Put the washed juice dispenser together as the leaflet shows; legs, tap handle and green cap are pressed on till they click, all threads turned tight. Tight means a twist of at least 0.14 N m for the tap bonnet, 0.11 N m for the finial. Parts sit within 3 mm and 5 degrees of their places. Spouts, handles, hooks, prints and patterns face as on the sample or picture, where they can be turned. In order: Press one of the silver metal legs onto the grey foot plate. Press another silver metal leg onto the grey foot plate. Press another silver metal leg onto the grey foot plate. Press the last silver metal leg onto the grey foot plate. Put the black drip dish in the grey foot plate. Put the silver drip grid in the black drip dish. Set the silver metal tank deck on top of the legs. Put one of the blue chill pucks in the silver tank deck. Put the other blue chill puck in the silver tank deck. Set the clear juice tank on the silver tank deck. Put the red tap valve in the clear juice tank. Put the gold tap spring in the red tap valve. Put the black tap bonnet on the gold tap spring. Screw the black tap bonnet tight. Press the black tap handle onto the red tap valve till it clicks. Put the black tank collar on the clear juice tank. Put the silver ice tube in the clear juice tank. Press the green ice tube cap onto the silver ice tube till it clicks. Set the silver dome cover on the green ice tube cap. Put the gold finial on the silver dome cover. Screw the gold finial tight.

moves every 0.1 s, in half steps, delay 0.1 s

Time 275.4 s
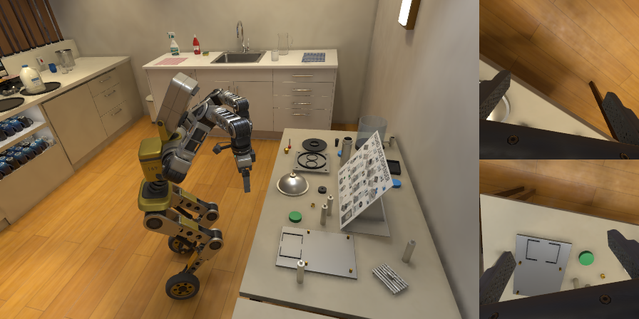C534 R491661454500600500483500599110e458620517 L491688570500600500483500599110e458646633

hold
B501500498
B502500493
B505500486
B507500479
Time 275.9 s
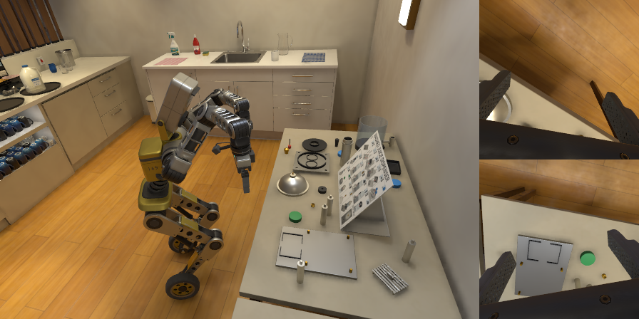C534 R490661453500600500484500599110e458620517 L492688569500600500484500599110e459646633

B510500473
R500500498 B512500466
B514499460
L500500498 B516499454
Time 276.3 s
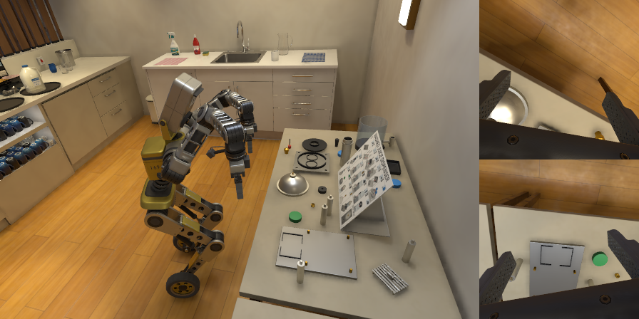C534 R485661445500600500493500600110e459620512 L497688560500600500493500600110e469646627

B518499448
R498500501 B520499443
B522499438
L501500497 B523499434
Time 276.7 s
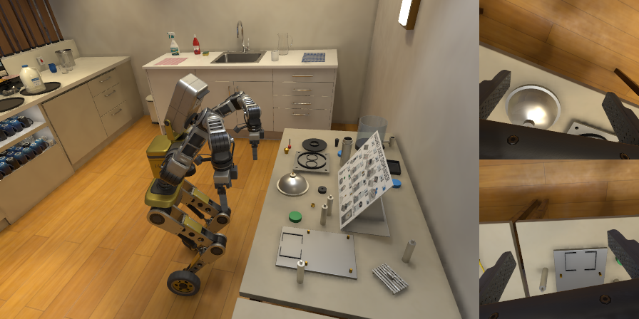C534 R474661432500600500510500600110e460620502 L505688543500600500510500600110e488646615

B524498430
B525498427
R499502498 B527498423
B528498421
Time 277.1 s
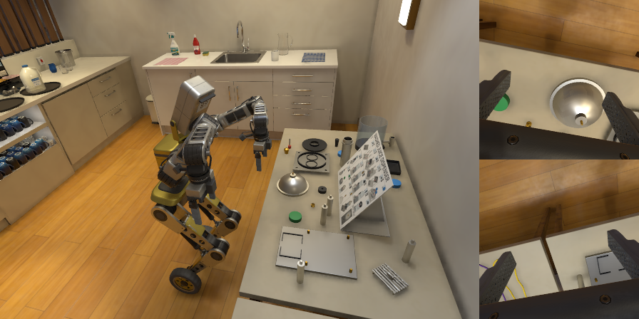C534 R457661417500600500531500595110e458620490 L511688519500600500531500595110e509646593

B528498419
B528498418
B529498417
B529498417
